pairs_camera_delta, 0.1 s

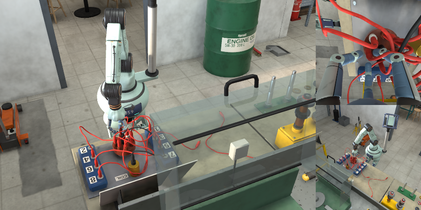R -205 132 1723, 5 81 59, -7 59 -80, 32, tips 0 -24 146, 22 8 147, -21 12 147. Base. Camera 1280, -3 -80 -60

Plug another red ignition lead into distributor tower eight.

position x=+7 y=-6 z=-4 rotation rx=+0.9 ry=-1.7 rz=+0.5 grip=+19 thumb thumb_x=+0 thumb_y=+0 thumb_z=+0 index index_x=+29 index_y=+3 index_z=+1 middle middle_x=+0 middle_y=+1 middle_z=+0 | base forward=+0 left=+0 turn_left=+0.0
